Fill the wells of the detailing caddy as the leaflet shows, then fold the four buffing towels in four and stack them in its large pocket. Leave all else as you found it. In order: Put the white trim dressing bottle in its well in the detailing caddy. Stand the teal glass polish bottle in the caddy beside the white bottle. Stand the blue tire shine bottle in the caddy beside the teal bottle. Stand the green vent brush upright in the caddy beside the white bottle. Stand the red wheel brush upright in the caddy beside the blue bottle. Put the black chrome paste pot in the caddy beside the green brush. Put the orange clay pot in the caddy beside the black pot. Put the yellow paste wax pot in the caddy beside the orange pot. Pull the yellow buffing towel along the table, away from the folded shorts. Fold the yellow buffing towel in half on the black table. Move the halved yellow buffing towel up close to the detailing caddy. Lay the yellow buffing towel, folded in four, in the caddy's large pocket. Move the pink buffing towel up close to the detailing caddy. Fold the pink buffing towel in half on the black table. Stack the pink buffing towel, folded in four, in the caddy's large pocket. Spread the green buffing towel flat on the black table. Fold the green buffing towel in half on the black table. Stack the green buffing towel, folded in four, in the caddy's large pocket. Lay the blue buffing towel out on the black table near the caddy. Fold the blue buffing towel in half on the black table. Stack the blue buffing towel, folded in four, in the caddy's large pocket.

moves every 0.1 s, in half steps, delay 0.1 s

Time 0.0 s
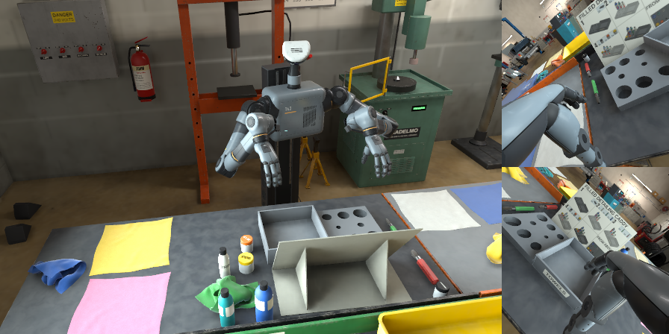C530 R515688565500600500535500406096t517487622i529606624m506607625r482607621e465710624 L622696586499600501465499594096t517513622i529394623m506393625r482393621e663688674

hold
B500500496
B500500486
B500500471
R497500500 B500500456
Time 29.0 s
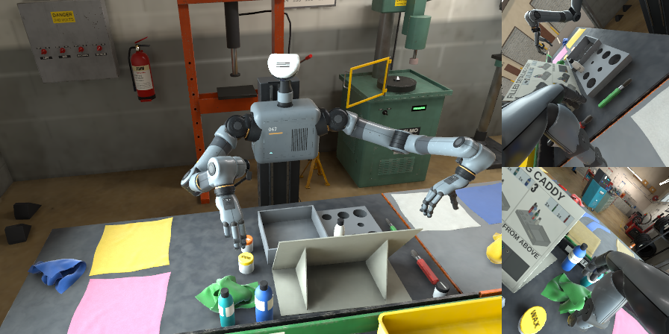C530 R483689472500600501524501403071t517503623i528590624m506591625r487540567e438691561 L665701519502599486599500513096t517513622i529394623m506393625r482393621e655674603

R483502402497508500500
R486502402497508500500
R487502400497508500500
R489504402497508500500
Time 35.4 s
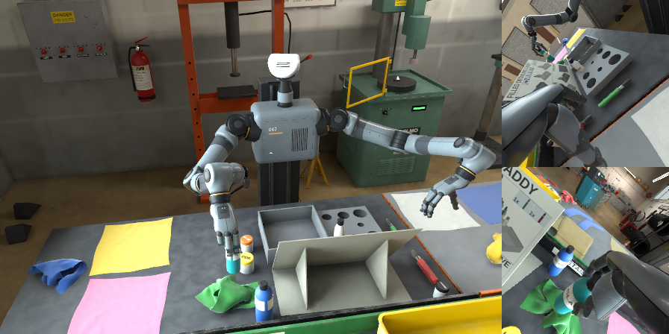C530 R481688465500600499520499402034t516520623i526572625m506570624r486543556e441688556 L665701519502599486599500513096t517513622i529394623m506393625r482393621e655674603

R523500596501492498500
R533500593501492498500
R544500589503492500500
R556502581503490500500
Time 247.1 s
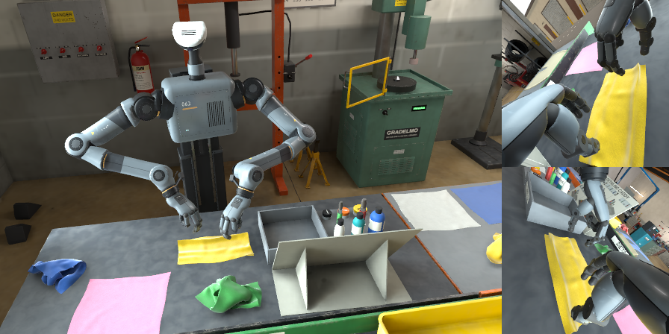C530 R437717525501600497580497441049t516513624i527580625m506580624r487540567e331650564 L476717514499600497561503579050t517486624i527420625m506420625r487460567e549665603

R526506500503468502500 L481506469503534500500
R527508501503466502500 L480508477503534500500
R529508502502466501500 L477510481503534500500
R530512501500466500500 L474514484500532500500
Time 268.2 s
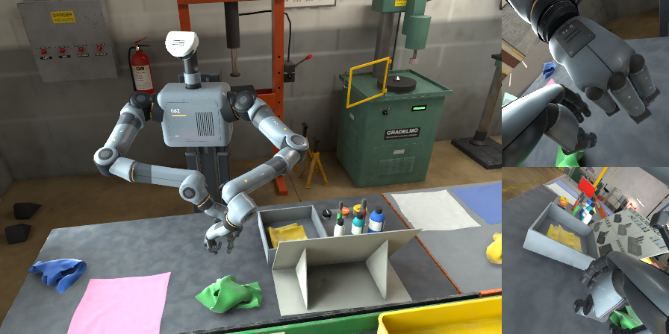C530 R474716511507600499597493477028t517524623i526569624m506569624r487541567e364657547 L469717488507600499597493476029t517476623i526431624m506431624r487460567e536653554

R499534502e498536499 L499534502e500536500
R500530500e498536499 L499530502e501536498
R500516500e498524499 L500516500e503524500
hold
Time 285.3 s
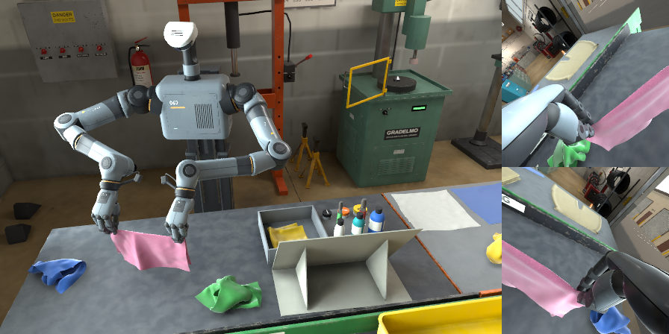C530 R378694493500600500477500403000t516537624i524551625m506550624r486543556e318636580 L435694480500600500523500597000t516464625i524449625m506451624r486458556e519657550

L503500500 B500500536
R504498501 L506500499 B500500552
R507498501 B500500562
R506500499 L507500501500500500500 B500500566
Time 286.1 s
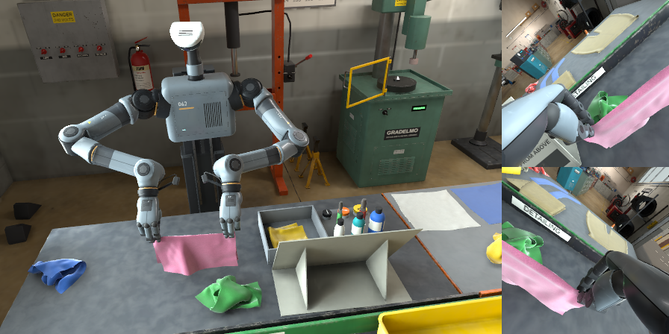C530 R421694481500600500506500400000t516537624i524551625m506550624r486543556e338636548 L479694485500600500494500600000t516464625i524449625m506451624r486458556e539657577

L497500500 B500500521
R494500501
L494500498
L496498499
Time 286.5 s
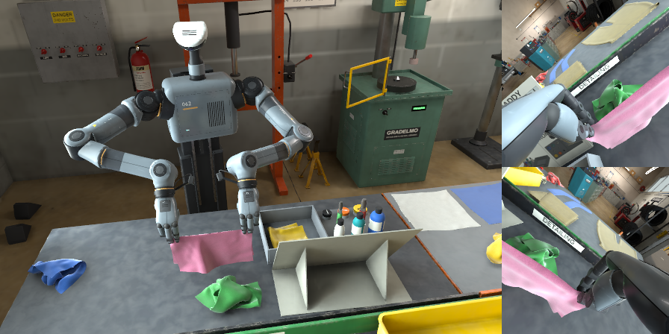C530 R433694481500600500514500401000t516537624i524551625m506550624r486543556e344636540 L490694489500600500486500599000t516464625i524449625m506451624r486458556e543657585

hold
R500498500
hold
hold
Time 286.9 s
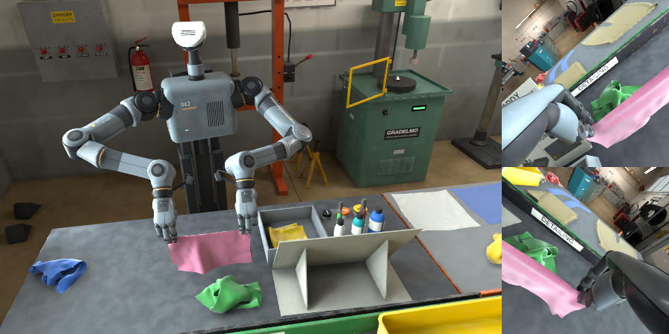C530 R431694481500600500513500401000t516537624i524551625m506550624r486543556e344636541 L489694489500600500487500599000t516464625i524449625m506451624r486458556e543657584

hold
hold
hold
hold
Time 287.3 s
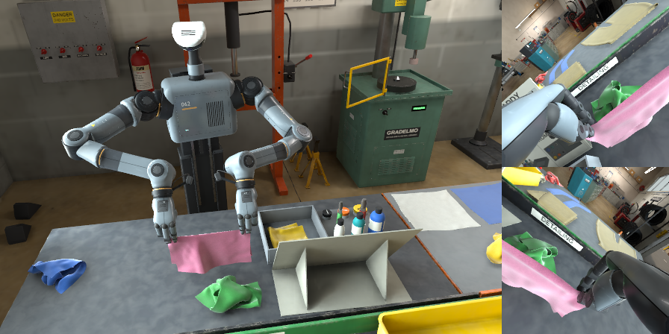C530 R431694481500600500513500401000t516537624i524551625m506550624r486543556e344636541 L489694489500600500487500599000t516464625i524449625m506451624r486458556e543657584

hold
hold
hold
hold
hold
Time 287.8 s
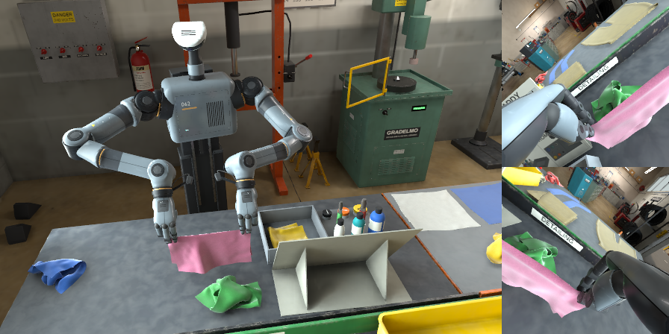C530 R431694481500600500513500401000t516537624i524551625m506550624r486543556e344636541 L489694489500600500486500599000t516464625i524449625m506451624r486458556e543657584

hold
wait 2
R499506502 L499506502
R499516504 L499516504
R500528510 L500526510498500499500
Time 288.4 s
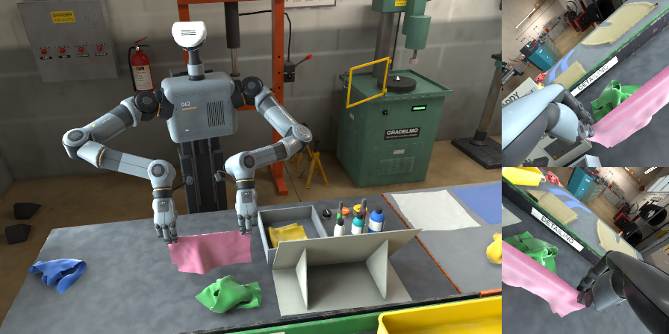C530 R431695481500600500513500401000t516537624i524551625m506550624r486543556e344636541 L489695489500600500486500599000t516464625i524449625m506451624r486458556e543658584

R499534517497500500500 L499534517496500499500
R497536523494500501500 L498536524494500501500
R496534527493498499500 L498534529493500499500
R496534530490500497500 L499532530490500497500
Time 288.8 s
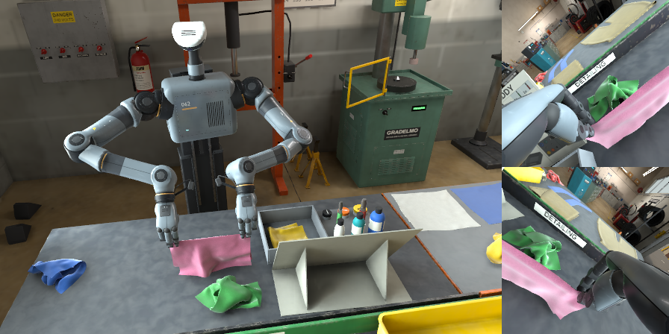C530 R431702485500600497513497401000t516537624i524551625m506550624r486543556e343640543 L488702493500600497486503599000t517464625i524449625m506451624r486458556e543661588

R495534532487500497500 L496534530487500497500
R494534533484500498500 L497534533484500498500
R494534533481500498500 L495532535481500498500
R495534535481500498500 L497534536481500498500
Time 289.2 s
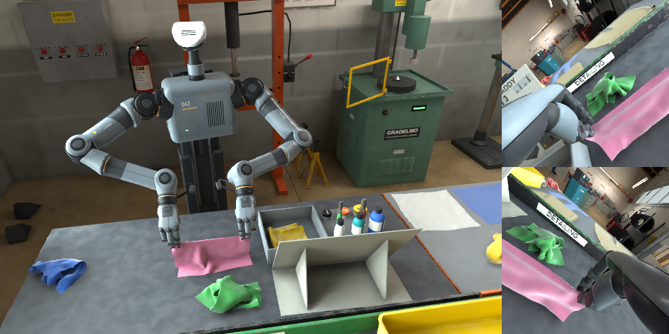C530 R430710491502599487513486402000t516537624i524551625m506550624r486543556e341645547 L488709499502599486487514598000t517464625i524449625m506451624r486458556e545666597

R494534536481500498500e493524522 L495534535481500498500e505520545
R493534535481500498500 L495534535481500498500e503518544
R494534533481500498500 L497532533481500498500e499520546
R495530532481500498500 L497530533481500498500e496520543
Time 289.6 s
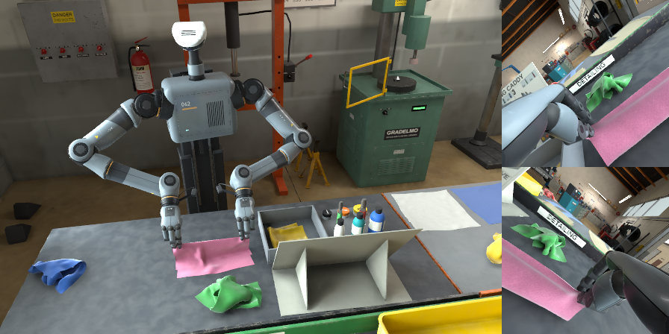C530 R429717499504596473513472405000t516537624i524551625m506550624r486543556e339650553 L487717507504596472487528595000t517464625i524449625m506452624r486458556e546671607

R494528533483500496500 L497528533483500496500e495518542
R495526532484500498500 L497526533484500498500e494516539
R495524532484500498500 L496522530484500498500e494512536
R495522529484498498500 L498522529484500498500e495510532
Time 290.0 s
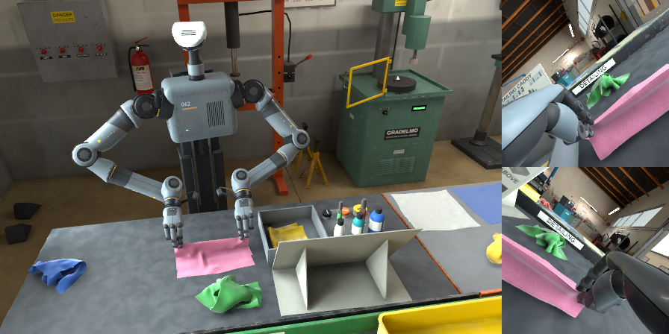C530 R428722505505592460512460409000t516537624i524551625m506550624r486543556e339656558 L486722513506592460488540591000t517464625i524449625m506452624r486458556e545675616

R495522529486498499500 L498522529484500498500
R496520527486500499500 L499520527484500498500
R496520527486500499500 L498518524486500499500
R498514519488500498500 L498516519490500500500
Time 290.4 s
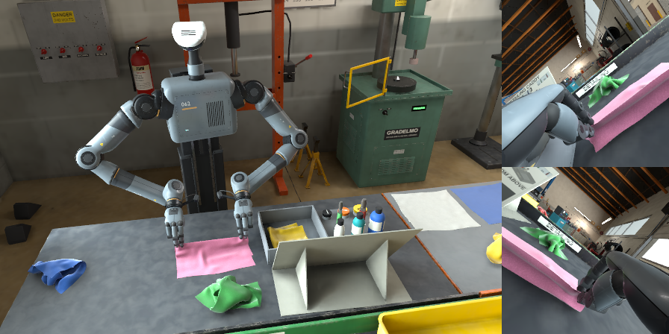C530 R427726511507586450512449415000t516537624i524551625m506550624r486543556e339661562 L485726519507586449489551585000t517464625i524449625m506452624r486458556e544677623

R498510512494500498500 L498510512493500499500
hold
R497502500
hold
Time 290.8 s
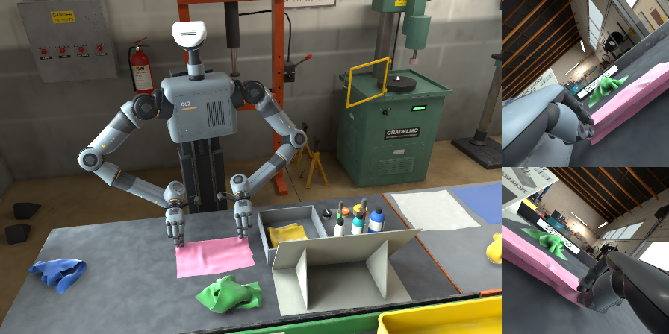C530 R427728513508584446511446417000t516537624i524551625m506550624r486543556e340663564 L484728521507584446489555583000t517464625i524449625m506452624r486458556e543678626

L502500501
hold
hold
hold
R500500500
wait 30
R499498502t504527489m500489494 Lm500511494
R498498503t503518493i499492497m500496497r500499502 L500498503t502478491i499508496m500503496r500500502
R499498504t502499498i501512501m500512500r500499505 L501498506t501499497i501491500m500487500r500501505
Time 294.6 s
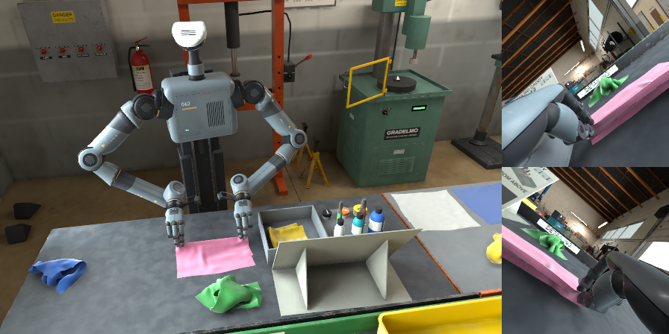C530 R427728514508584446511446417000t516537624i524551625m506550624r486543556e339663564 L485728521507584446489555583000t517464625i524449625m506452624r486458556e543678626

R499498507t501484500i502520500m500519500r500496508 L499498507t500515499i502480501m500475501r500504507
R498498509t501480500i502524499m500522500r500498507 L499496507t500520499i502477499m500475501r500502507
R499496507m500517501r500500506 L498494509t500519501i502481499r500500506
R499492507502500501500t500492500i501508499m500509500r500501503 L498494509503500500500t500508500i501492499m500494500r500499504
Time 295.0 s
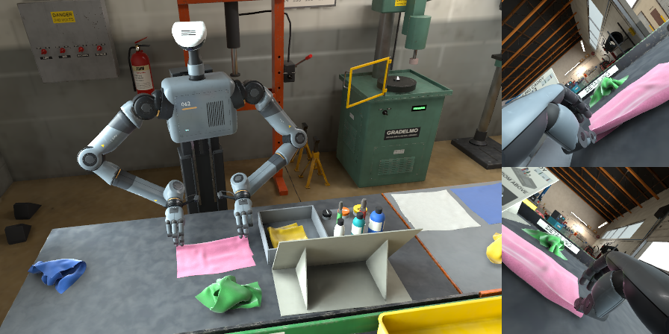C530 R427728515508584446511446417031t517523623i526571625m506570624r487540564e339663564 L485727523507584446489555583032t517477623i526429625m506428624r487460564e544678627

R500488510506500502500i500502500 L497490510507500501500
R500482510512500502500 L498482509512498502500
R499476507514500501500 L499476507516498502500
R498472506519498502500 L499472507519502502500e516486490
